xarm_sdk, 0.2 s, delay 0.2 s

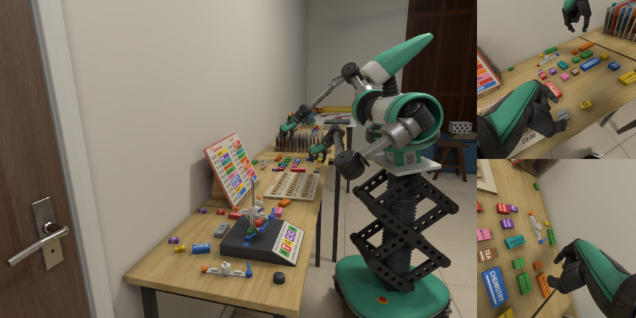R 462 -494 135, 11 -32 -94, 95 30 1, 16, tips 15 25 124, 16 69 125, 6 43 74, -10 40 66, -21 39 59. L 317 -236 73, -14 -34 -93, -92 40 0, 24, tips 16 -19 124, 15 -74 125, 6 -44 74, -10 -40 66, -22 -39 60. Base. Camera 681 1391 519, 4 -97 -25, -100 -3 -4
right.set_servo_cartesian([462.2, -493.6, 135.4, 179.4, 19.9, 107.1])
right.set_gripper_position(145)
right.move_thumb(15.5, 24.9, 124.3)
right.move_index(15.6, 69.1, 125.3)
right.move_middle(6.1, 43.5, 74.1)
right.move_ring(-9.7, 40.2, 65.8)
right.move_little(-21.1, 39.2, 59.3)
left.set_servo_cartesian([316.9, -235.7, 72.7, -179.7, -21.4, -113.6])
left.set_gripper_position(216)
left.move_thumb(15.6, -19.4, 124.0)
left.move_index(15.3, -74.1, 125.5)
left.move_middle(6.2, -43.6, 74.0)
left.move_ring(-9.7, -40.4, 65.7)
left.move_little(-21.5, -38.9, 59.8)
base.move(0.0, 0.0, 0.0)

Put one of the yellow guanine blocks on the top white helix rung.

right.set_servo_cartesian([463.0, -491.8, 136.1, 179.5, 20.0, 107.2])
right.set_gripper_position(146)
right.move_thumb(15.6, 24.8, 124.4)
right.move_index(15.5, 68.4, 125.2)
right.move_middle(6.0, 43.6, 74.3)
right.move_ring(-9.8, 40.2, 65.4)
right.move_little(-21.7, 39.1, 59.3)
left.set_servo_cartesian([317.7, -234.0, 72.9, -179.7, -21.6, -113.6])
left.set_gripper_position(214)
left.move_thumb(15.4, -19.4, 124.0)
left.move_index(15.2, -73.9, 125.4)
left.move_middle(6.6, -43.9, 73.9)
left.move_ring(-9.7, -40.4, 65.6)
left.move_little(-21.4, -38.9, 59.8)
base.move(-15.0, -35.1, -1.8)
